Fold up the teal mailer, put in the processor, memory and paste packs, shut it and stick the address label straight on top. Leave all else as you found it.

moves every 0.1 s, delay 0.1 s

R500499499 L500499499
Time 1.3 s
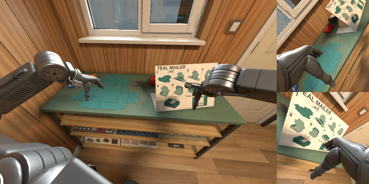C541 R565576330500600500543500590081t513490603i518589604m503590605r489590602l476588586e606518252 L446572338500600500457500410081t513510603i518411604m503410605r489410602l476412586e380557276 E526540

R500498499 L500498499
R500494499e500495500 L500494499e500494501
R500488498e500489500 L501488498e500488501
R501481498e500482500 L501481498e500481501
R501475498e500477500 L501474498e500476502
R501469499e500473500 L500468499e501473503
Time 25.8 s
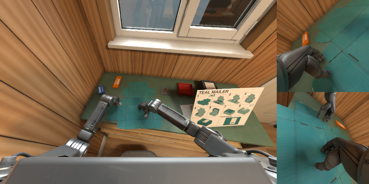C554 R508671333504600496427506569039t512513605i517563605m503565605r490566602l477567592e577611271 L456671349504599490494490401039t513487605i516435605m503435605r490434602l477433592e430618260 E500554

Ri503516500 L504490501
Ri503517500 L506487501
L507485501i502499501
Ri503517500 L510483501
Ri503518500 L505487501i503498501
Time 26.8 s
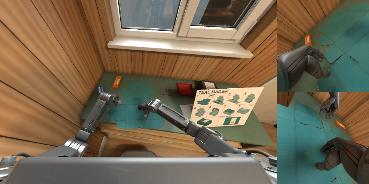C554 R507671333504600497427505568040t512513605i518564605m504566605r490566602l477567592e577611271 L454668349505599489494490401040t513487605i519434606m503435605r490434602l477433592e428617260 E500554

Rm499503502 L507510501
L509501501
L509494501
L508487501
Ri503519500 L510484501500501500500
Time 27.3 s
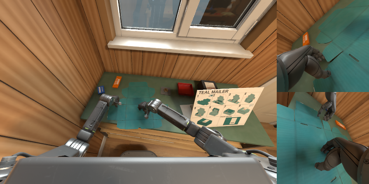C554 R507671333504600497427506568039t512513605i518564605m504566605r490566602l477567592e577611271 L456670349504599490494490401039t513487605i517435605m503435605r490434602l477433592e430618260 E500554

Rm499503503 L512483501500503500500
L515483502500506501500i502499500
Ri504520499m499503502 L518484502499508502500i502499500
L523487502499510502500i503499500
Ri503519499 L528490502499511502500i504498500
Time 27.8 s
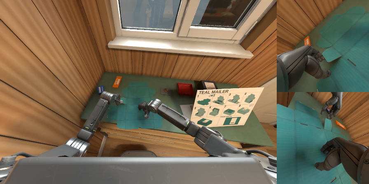C554 R508671333505600497427506569040t512513605i518566606m503565606r490566602l477567592e577611271 L460662350502599490490490401039t513487605i515436605m503435605r490434602l477433592e431617262 E500554

L534496501499511502500
Ri502517499 L535500503500509502500i503497501e507497514
L536505503500507502500e505495516
Ri501515499 L534510502e504495516
L530515502e504495515
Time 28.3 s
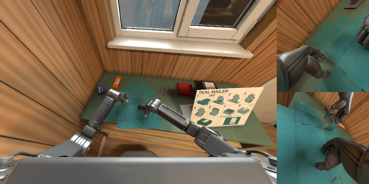C554 R507671333504600497427505568041t512513605i519567605m503566605r490566602l477567592e577611271 L473661350498599490478490403040t513487605i519434606m503435605r490434602l477433592e433616267 E500554

Rm500502502 L526519501e503495514
Ri500514500 L520520501i500501500e503495511
L514518501i499501500
L508514501
Ri500513500 L504509501
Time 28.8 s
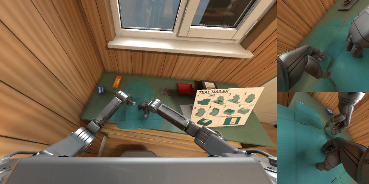C554 R507671333504600497427505568041t512513605i519567605m503565605r490566602l477567592e577611271 L482668350497599490477490403040t513487605i519435606m503435605r490434602l477433592e435615271 E500554

Ri499513500 L499500501
L494488501i500500499
Ri499512500m500502501 L488476501
L483468501
Rm501502501 L480465501i499500500
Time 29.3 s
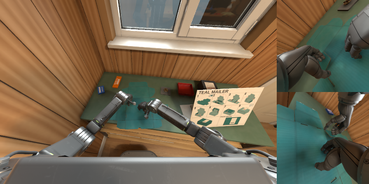C554 R507671333504600497427505568040t512513605i518567605m503565605r490566602l477567592e577611271 L480664350498599490477490403039t513487605i518435605m503435605r490434602l477433592e432614270 E500554

R502513499i499511500 L477466501
L480472501
L486483501
Ri498510501
hold
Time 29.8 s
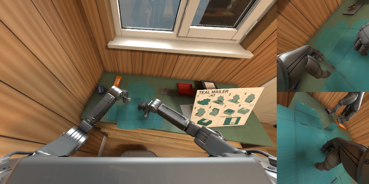C554 R507671333504600496427505568040t512513605i518567605m503565605r490566602l477567592e577611271 L473653350498600490477490403039t513487605i517435605m503435605r490434602l477433592e426613270 E500554

L499500501
Rm501502501
Ri499510500
hold
Ri499509500
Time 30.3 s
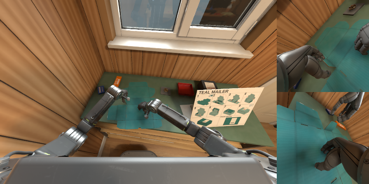C554 R507671333504600496427505568040t512513605i518566605m504565605r490566602l477567592e577611271 L473653350498599490477490403039t513487605i517435605m503435605r490434602l477433592e426613270 E500554

L500502502
hold
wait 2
L494500490500498499500
Ri498508501 L488500477499496499500
L480499462499493498500
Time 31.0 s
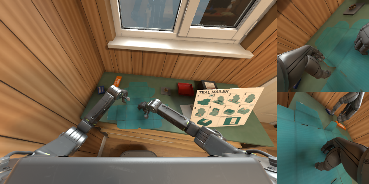C554 R507671333504600496427505568040t512513605i518566605m504565605r490566602l477567592e577611271 L472653348498599490478490403039t513487605i517435605m503435605r490434602l477433592e425613268 E500554

Rm500503502 L476499452499492498500
L474499446499491497500
Rm500503501 L473500443499491497500
L474504442499492498500
Rm500503501 L476509442499493498500
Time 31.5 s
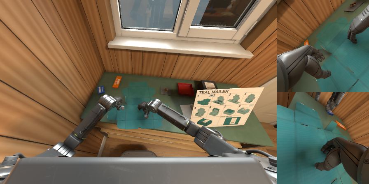C554 R507671333504600496427505568040t512513605i517566606m503565605r490566602l477567592e577611271 L463652329503599490489490401039t513487605i517435605m503435605r490434602l477433592e414615248 E500554

L478517443499495499500
L481524445
Ri499507501 L484531452e481486454
Rm500503501 L488535460e488488463
L493536474e495493476
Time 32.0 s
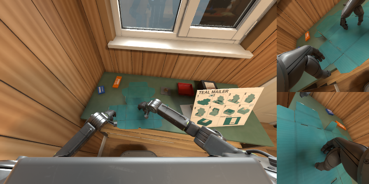C554 R507671333504600496427505568040t512513605i517566606m503565605r490566602l477567592e577611272 L456659309505599490494490401039t513487605i517435605m503435605r490434602l477433592e407611231 E500554

Ri500507500 L497534485
L501527494
L504521498
Ri500506501 L508513501
Ri500506501 L512507502
